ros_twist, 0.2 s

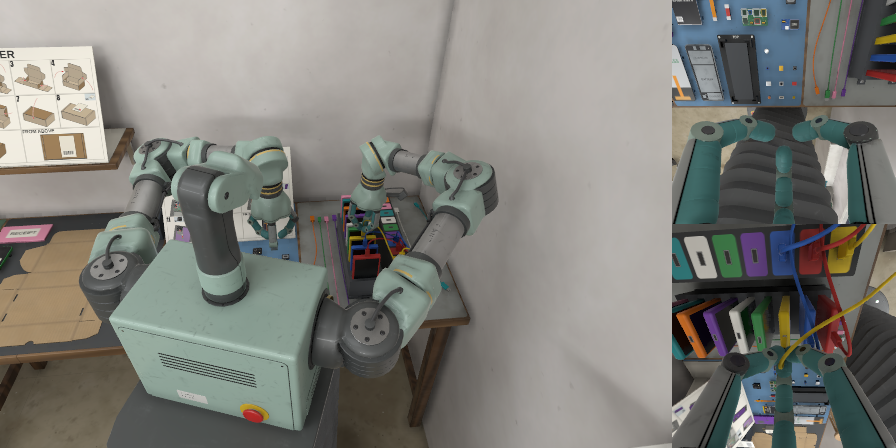R 557 -127 204, 2 9 -100, -98 22 0, 0, tips 0 -7 146, 6 5 146, -5 3 146. L 376 64 270, 0 0 -100, 76 -65 0, 21, tips 0 19 132, 16 -9 133, -16 -9 132. Base. Camera -352 -247 1002, 74 16 -66, 23 -97 2

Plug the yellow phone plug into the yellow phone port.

right_twist: {linear: {x: -0.001, y: -0.003, z: -0.016}, angular: {x: 0.00, y: 0.00, z: 0.00}}
right_gripper: {position: 0.000}
right_thumb: {thumb_x: 0.000, thumb_y: 0.007, thumb_z: -0.002}
right_index: {index_x: 0.000, index_y: 0.000, index_z: 0.000}
right_middle: {middle_x: 0.009, middle_y: -0.003, middle_z: -0.003}
left_twist: {linear: {x: 0.000, y: 0.000, z: 0.000}, angular: {x: 0.00, y: 0.00, z: 0.00}}
left_gripper: {position: 0.021}
left_thumb: {thumb_x: 0.000, thumb_y: 0.000, thumb_z: 0.000}
left_index: {index_x: 0.000, index_y: 0.000, index_z: 0.000}
left_middle: {middle_x: 0.000, middle_y: 0.000, middle_z: 0.000}
cmd_vel: {linear: {x: 0.000, y: 0.000}, angular: {z: 0.00}}
